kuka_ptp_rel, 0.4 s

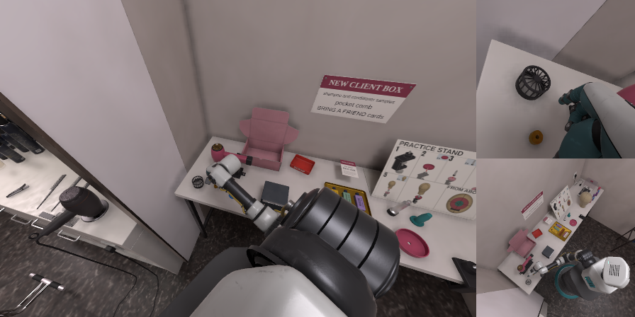R joints 4 16 100 16 -66 2, 470 -315 60, 1 0 -100, 100 2 1, 71, tips 15 -12 123, 15 106 124, 7 43 74, -10 40 66, -22 39 59. Torso joints 455. Base. Head -45 47. Camera 47 -61 738, 48 -48 -73, -71 -71 0

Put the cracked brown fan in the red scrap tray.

PTP_REL {A1 -4.57, A2 5.56, A3 17.97, A4 -2.94, A5 -12.45, A6 25.37}
GRIP(41.0)
SET_thumb({thumb_x 0.2, thumb_y 16.8, thumb_z 0.7})
SET_index({index_x 0.0, index_y -16.1, index_z 1.0})
